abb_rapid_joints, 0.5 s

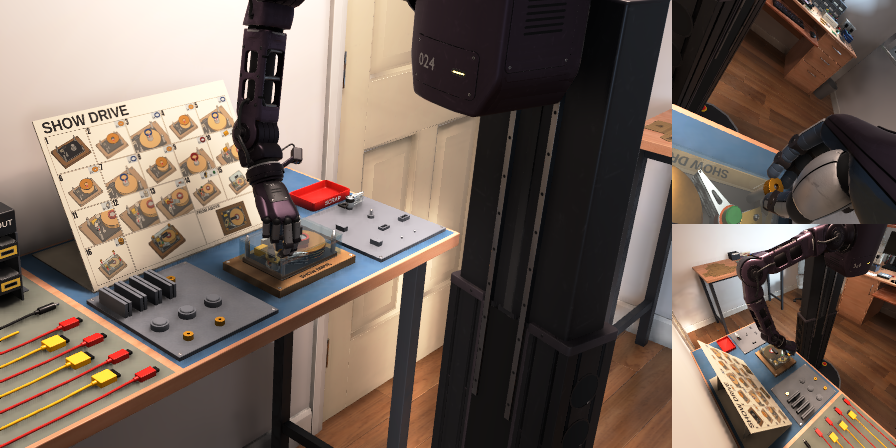R joints 16 82 -94 94 -15 26 26, 138 -344 75, 0 0 -100, 9 100 0, 9, tips 11 27 105, 20 49 105, 5 49 105, -8 35 49, -18 35 44. Torso joints 915. Base. Camera 859 833 754, -52 -74 -41, -83 55 6
MoveAbsJ [16.0,82.4,-93.7,94.3,-15.1,25.8,25.7], vmax, fine, tool0;
g_MoveTo 9.3;
Set_thumb [11.1,27.1,105.0];
Set_index [20.1,48.8,104.8];
Set_middle [4.6,49.3,104.8];
Set_ring [-8.2,34.9,48.5];
Set_little [-17.8,34.6,43.7];
Set_torso [915.4];
Set_base [0.0,0.0,0.0];

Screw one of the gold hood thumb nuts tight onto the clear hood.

MoveAbsJ [-26.1,82.2,-60.9,101.2,73.7,25.8,-28.6], vmax, fine, tool0;
g_MoveTo 0.0;
Set_thumb [13.1,38.7,102.2];
Set_index [19.4,45.7,103.7];
Set_middle [4.6,46.8,103.8];
Set_ring [-8.3,35.0,48.4];
Set_little [-16.9,33.8,44.4];
